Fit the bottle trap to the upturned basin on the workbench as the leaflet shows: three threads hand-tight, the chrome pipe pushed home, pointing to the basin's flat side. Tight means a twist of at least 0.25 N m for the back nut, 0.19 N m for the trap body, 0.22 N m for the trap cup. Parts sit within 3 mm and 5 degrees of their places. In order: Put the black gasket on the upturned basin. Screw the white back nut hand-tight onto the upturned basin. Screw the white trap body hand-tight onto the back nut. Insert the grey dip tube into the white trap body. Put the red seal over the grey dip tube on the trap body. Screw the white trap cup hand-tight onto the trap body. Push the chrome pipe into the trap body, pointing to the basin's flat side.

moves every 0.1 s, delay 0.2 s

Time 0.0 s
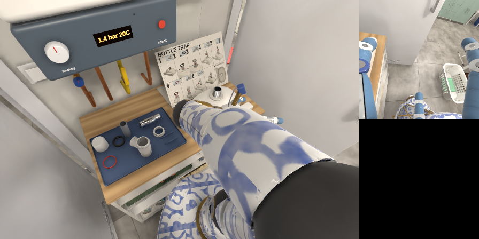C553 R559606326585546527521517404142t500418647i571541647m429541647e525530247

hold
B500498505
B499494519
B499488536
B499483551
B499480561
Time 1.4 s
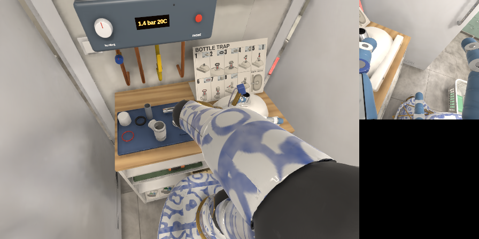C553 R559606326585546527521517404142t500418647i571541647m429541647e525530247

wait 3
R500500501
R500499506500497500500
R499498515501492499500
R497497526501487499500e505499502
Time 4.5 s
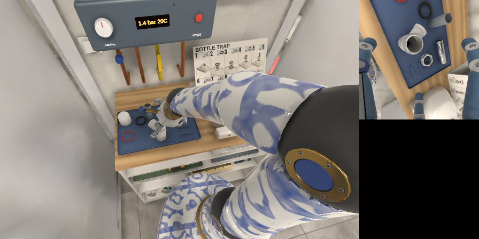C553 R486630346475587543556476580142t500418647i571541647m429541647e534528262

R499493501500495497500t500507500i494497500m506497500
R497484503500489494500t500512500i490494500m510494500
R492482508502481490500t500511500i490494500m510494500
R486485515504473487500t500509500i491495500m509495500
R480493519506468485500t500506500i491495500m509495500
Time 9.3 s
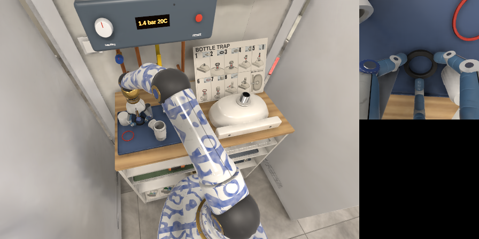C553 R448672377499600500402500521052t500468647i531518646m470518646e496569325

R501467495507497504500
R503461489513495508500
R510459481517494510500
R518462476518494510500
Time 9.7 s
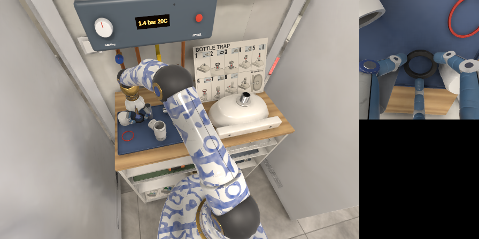C553 R448664376497600504402497519052t500468647i531518646m470518646e498563321

R528466483516496508500
R537471493514498506500
R544478504511500504500
R547483510508502502500
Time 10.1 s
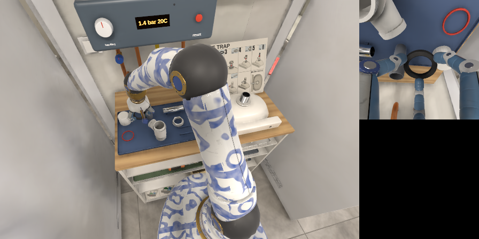C553 R455648369482594529403479508052t500468647i531518646m470518646e511542303

R548487514506504500500
R549489516504505499500
R550491516503505498500
R550493515502505498500
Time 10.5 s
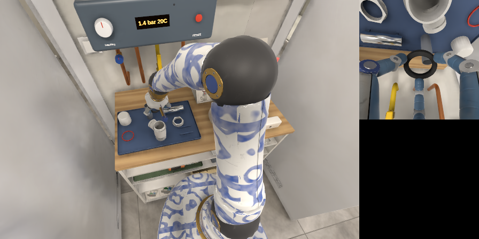C553 R474640373479588542404474507052t500468647i531518646m470518646e522534293

R549493514501506497500
R550493514501506496500
R551493513500506496500
R551493511500506497500
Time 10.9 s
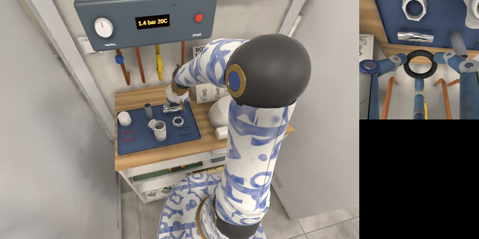C553 R496636380485587546404476513052t500468647i531518646m470518646e529533290

R552492510500507497500
R552491508499507497500
R552490506498506497500
R552490505496506497500
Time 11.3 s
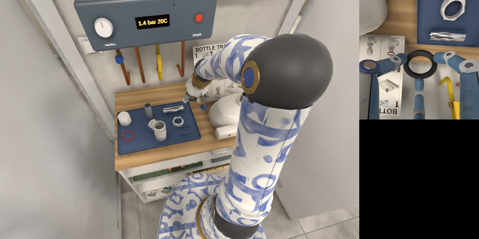C553 R518633385493588548405480522052t500468647i531518646m470518646e534532290

R551490503495507498500
R553490501494507499500
R553490499492507500500
R552490499490507501500
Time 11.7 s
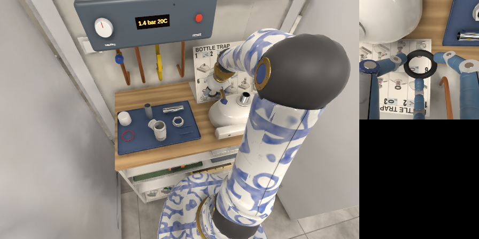C553 R540629387500590543406484532052t500468647i531518646m470518646e539532290

R553492499488507501500
R553495499485508501500
R547501499483508502500
R539507499481508502500
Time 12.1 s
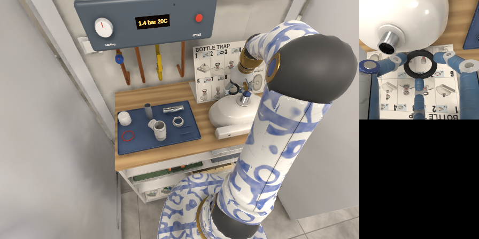C553 R563625387502595530410488543052t500468647i531518646m470518646e545535295

R525513500484507502500
R513516501487506501500
R505511501493503500500
hold
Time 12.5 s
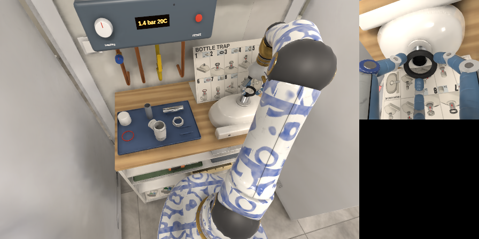C553 R579627386500600505416498554052t500468647i531518646m470518646e553544308

hold
R499500500500500500500
R499501501
R498505506
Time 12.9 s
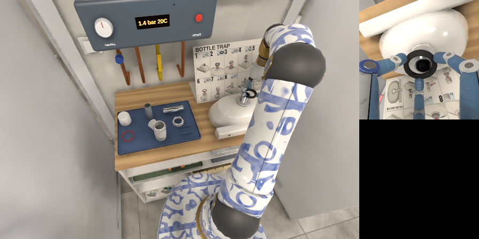C553 R580630386500600499417501556052t500468647i531518646m470518646e554547313

R496509511
R496512511
R498513507m515492495
R499513503
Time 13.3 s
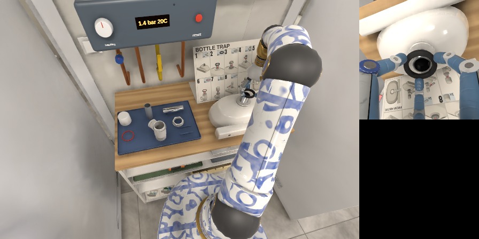C553 R579632388500600498417501556052t500468647i531518646m470518646e555549315

R500514501
R500515500
R500516500
R499516499
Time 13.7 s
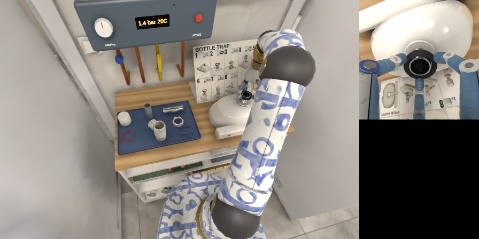C553 R579638390500600498417501556052t500468647i531518646m470518646e555552318

R500515499
R500508499
hold
R499501500
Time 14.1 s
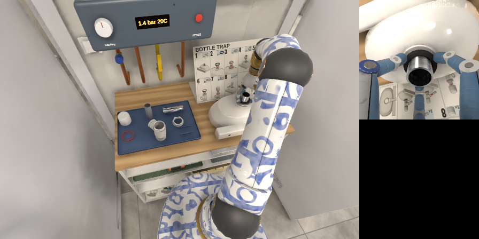C553 R579645390500600498417501556052t500468647i531518646m470518646e556553319

hold
Rt500508497i490494497m510494497
Rt500503499i496498499m504498499
R500501500500499500500t500499500i500501500m500501500
Rt500499500i501501500m499501500
R500500500t500499500i502501500m499501500
Rt500498500i502501500m498502500
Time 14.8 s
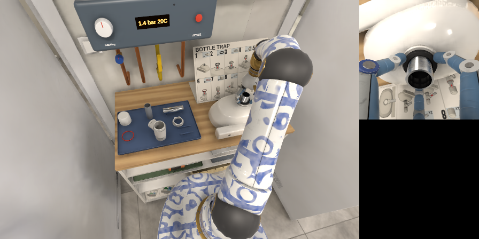C553 R579645390500600499417501556054t500467647i531518646m469518646e556553319

Rt500493500i505503500m495503500
Rt500492500i505503501m493504501
Ri503502501m492504501
R500498500m498501500
R500489499
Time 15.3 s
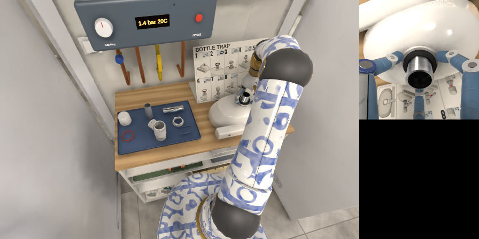C553 R579645390500600499417501556065t500460647i535520646m465520646e556553319

R500478499
R498469499505496499500
R494467499512492497500
R483472495518487494500
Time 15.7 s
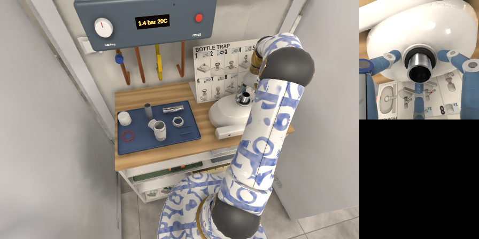C553 R579641390500600499417501555069t500458647i537521647m463522646e555552318

R471481494522483492500
R458492493523481491500
R450501492520480491500
R446508493515480492500
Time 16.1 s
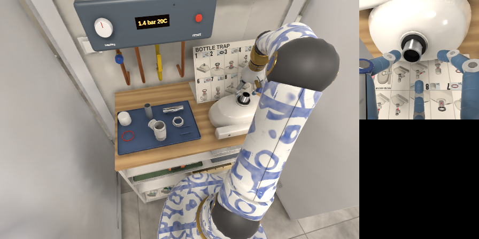C553 R572629389506597524408496539069t500458647i537521647m463521646e549539302

R446512494509480494500
R447515494504481496500
R449516493501482497500
R449516491499482497500
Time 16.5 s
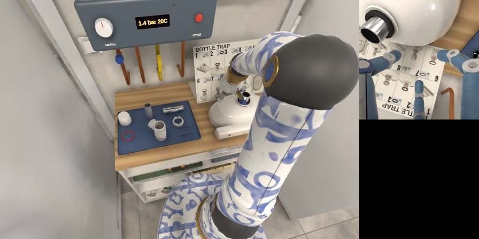C553 R550632387506588547401502510069t500458647i537521647m463521646e541532290

R449516488498482496500
R449517487496482496500
R450518487493482496500
R452520488490482495500
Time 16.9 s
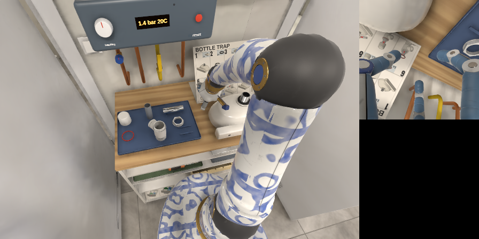C553 R528639383499588548402507484069t500458647i537521647m463521646e536532290

R453523489487481494500
R459528492484480494500e489517536
R467532496483481494500e490523541
R479530498485485495500
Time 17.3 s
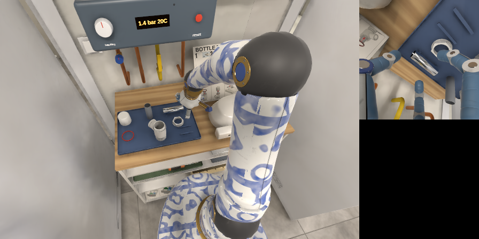C553 R510646377495593537409511460069t500458647i537521647m463522646e532536298

R491522500490491497500
R497512500495495499500
hold
hold
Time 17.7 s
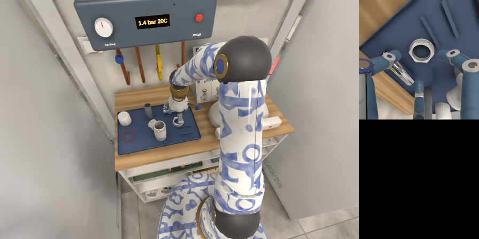C553 R497660375497599513423506436069t500458647i537521647m463522646e529544313

hold
R501506502496502499500
R501513503492504498500
R500518503492504498500
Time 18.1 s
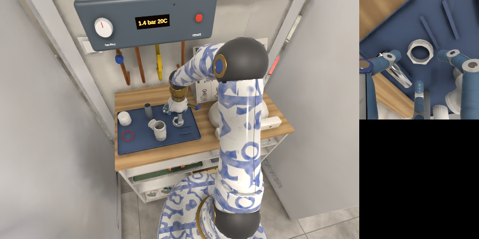C553 R497661375497599511425505435069t500458647i537521647m463522646e529545314

R500519501494503498500
R501516500
R500512501499500500500
R500506500
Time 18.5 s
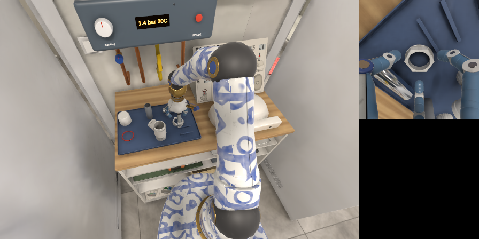C553 R497668375500600501421500438069t500458647i537521647m463522646e528552321

hold
R500502500
hold
Rt500503500i497499500m502499500
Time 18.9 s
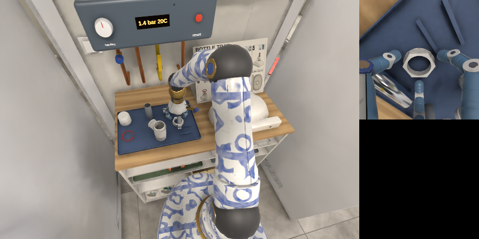C553 R497670375500600499421499438069t500458647i537521646m463522646e527554323

Rt500505500i496498500m504498500
Rt500505500i500500501
Rt500506500i500500501m504498500
Rt500506500m504497500
Rt500506500m504497500
Rt500506500m504497500
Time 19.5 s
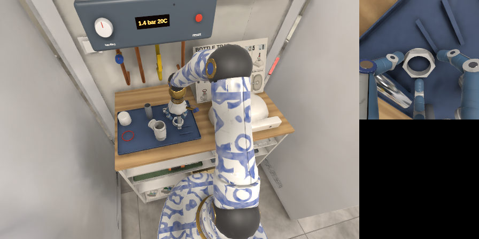C553 R497670375500600499421499438062t500464647i537521646m467519646e527554323

Rt500506500m504498500
Rt500506500m504498500
Rt500506500m504498500
Rt500501499i499500500m501500500
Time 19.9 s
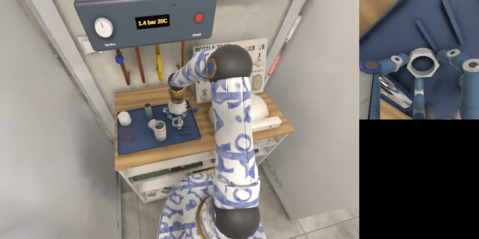C553 R497670375500600499421499438053t500471647i537521646m471516646e527554323

Rt500509496i488493497m510494496
Rt500516493i477487493m520488491
Rt500522490i470483489m527484486
hold
Rt500520491i469482488m525486488
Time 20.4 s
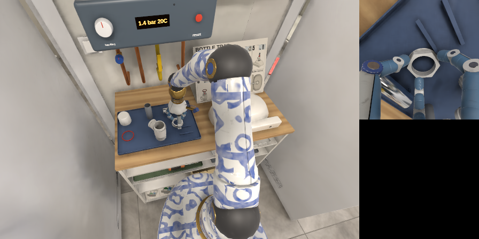C553 R497670375500600499421499438050t500474646i536521646m473515646e527554323

Ri470483488m525487488
Ri470483489
hold
Rt500515494i477487493m519490492
Rt500505498i492495498m507496498
R500500500t500499500i501500500m499500500
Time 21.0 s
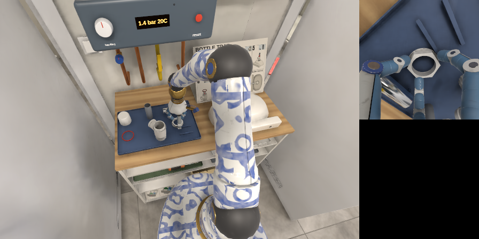C553 R497670376500600499422499438049t500475646i537521646m474515645e527554323

R500494500t500499500i501501500m499500500
R500489500501498500500t500498500i502501500m499501500
R500490499501491500500t500498500i503502500m498501500
R500496499500483500500t500490500i505503500m494503500
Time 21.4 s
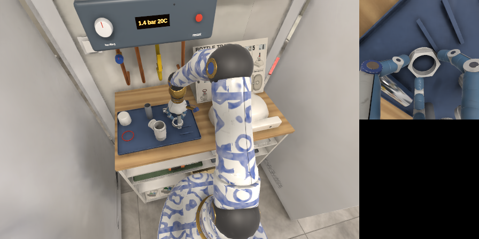C553 R497669375500600500422500438051t500474646i537521646m473516646e528553323

R500500499500473500500t500488500i505503500m493504500
R499500499500465500500t500489501i502501500m494504501
R499500499500459500500i499500500
R499500499500457500500i497499500
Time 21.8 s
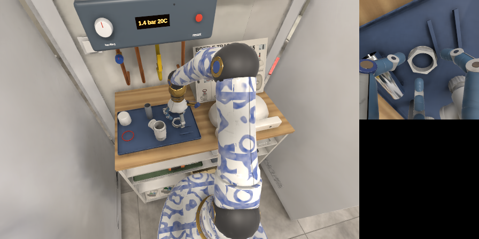C553 R497667375500600500445500417066t500463646i542524646m468519646e530552322

R499499499500461500500t500499500i496498500m499500500
R499500499500467500500i496497500m499500500
R499502499500476500500i496497500
R500504499500485500500
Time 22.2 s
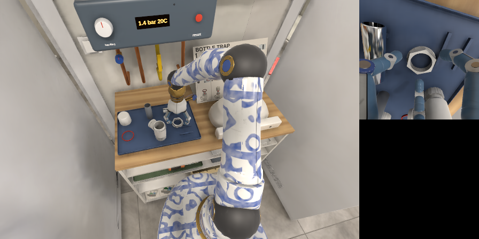C553 R497667375500600500501500400068t500459647i539523646m465520647e535554324

R500507500500493500500
R500510500
R500508500
R500503500500500500500
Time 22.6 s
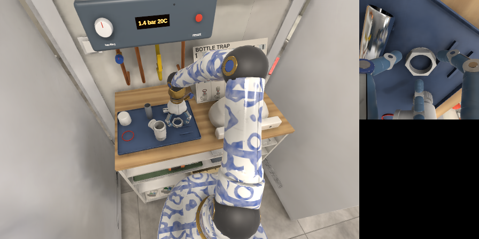C553 R497669374500600500521500402066t500459647i536521646m465520647e537555325

hold
hold
Rt500505500i496498500m504498500
hold
Rt500505500i496498500m504497500
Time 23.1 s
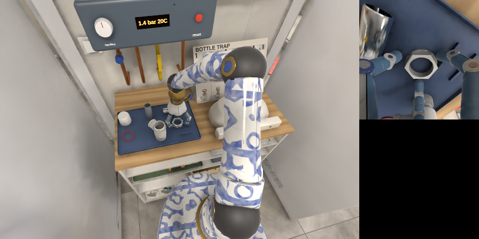C553 R497671374500600500521500402066t500459647i536521646m465520647e537556326

Rt500505500i496498500m504497500
Rt500505500i496498500m504497500
Rt500505500i496498500m504498500
Rt500505500i501500500m500501500
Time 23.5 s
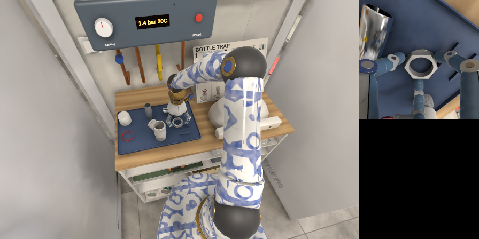C553 R497671374500600500521500402055t500466647i532518647m469517647e537556326

Rt500501500i499499500m502500500
Rt500508497i488493496m512494496
Rt500515494i477487491m523486491
Rt500521491i470484486m529483486
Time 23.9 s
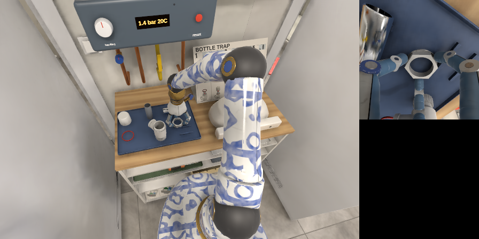C553 R497671374500600500521500402052t500469647i532518647m470517647e537556326

hold
Ri472485487m528486487
hold
Rm528487486
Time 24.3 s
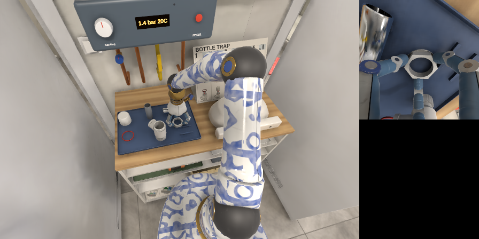C553 R497671374500600500521500402048t500471646i530517646m471515646e537556326

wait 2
R501489499501501500500
R502477500503502501500
R510466502511506503500
R519460505519510505500
R529460507522512506500
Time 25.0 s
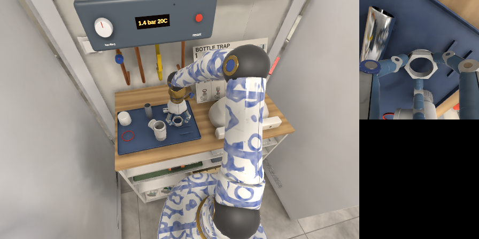C553 R497666374499600502519502402048t500471646i530517646m472515646e537553323

R537464509520511506500
R542467510517510504500
R543469511515509502500
R545472512511508500500i471486487m528488487
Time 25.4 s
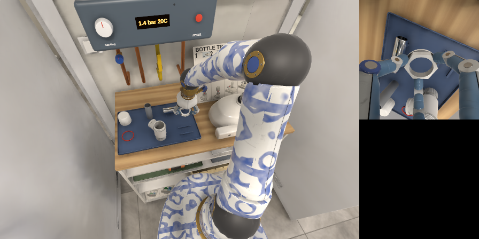C553 R506652378495596528505528404048t500471646i530517646m472515646e541539303

R546475512507507499500
R548478513504507498500
R550479512502507498500
R550481510500507498500
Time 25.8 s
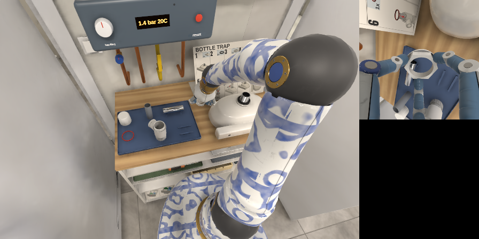C553 R527638384497588547491547412048t500471646i530517646m472515646e543533291

R551482507499507497500
R551483506496506498500
R552485505492505499500
R554489506486505501500
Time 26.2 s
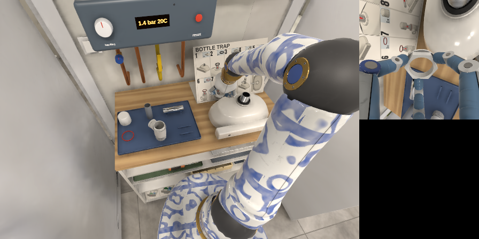C553 R549629389505587548483548414047t500471646i530517646m472515646e549533288

R553493507481506503500
R547501508477506505500i471486487m529488487
R536510507476505505500
R522517504479504504500
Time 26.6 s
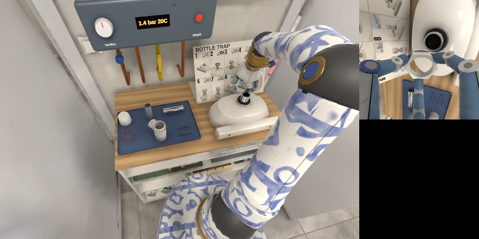C553 R572624391506595530476531408047t500471646i530517646m472515646e560539295

R510519503484503503500
R503512501491501501500
hold
R499501500
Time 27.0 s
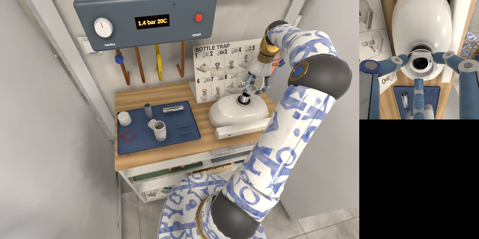C553 R582629392500600503470503405047t500472646i530517646m472516646e569554312

hold
hold
hold
R493503499
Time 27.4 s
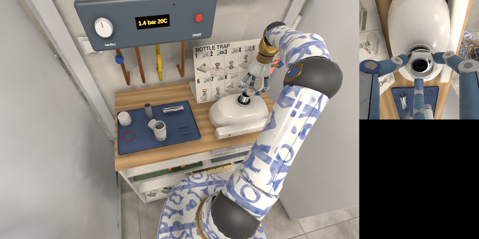C553 R582631392500600498470498405047t500472646i530517646m472516646e569556314

R488507498i471487487m530489486
R490509498
R495510499
R498511500501500500500
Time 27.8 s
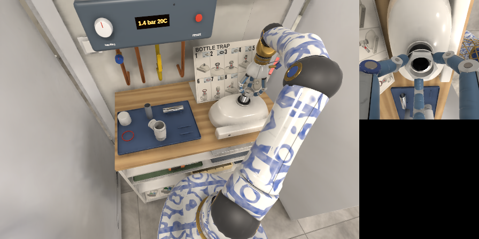C553 R579633392500600498470498405047t500472645i530517646m472516646e568555314

R499512500
R500511499
R500511499
R500507500t500518493i470488487m529488486
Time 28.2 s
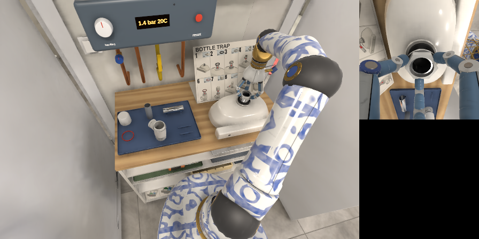C553 R578637392500600498470499405048t500472645i530517646m472516646e568555314

hold
hold
R500501499501523499500
R501501499501545499500
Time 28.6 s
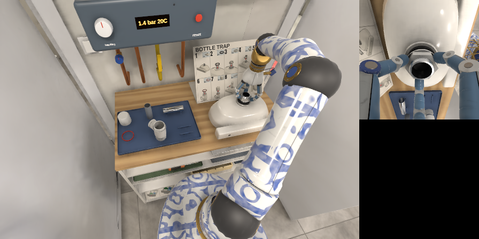C553 R578640392500600499470499405048t500472645i530517646m473516646e569556315

R501501499500554500500
R501501499500555500500
R500501498501555499500
R500501498501556499500
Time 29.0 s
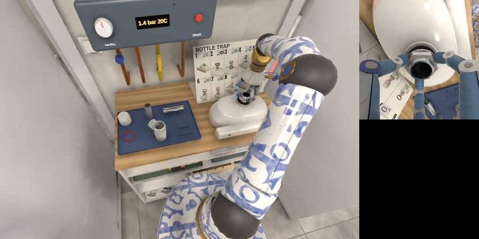C553 R579640392500600499426499432048t500472646i530517646m473516646e566555315

R500501498500556499500
R499501498500555499500
R499501498500555499500t500517493i469489487
R499501498501555500500
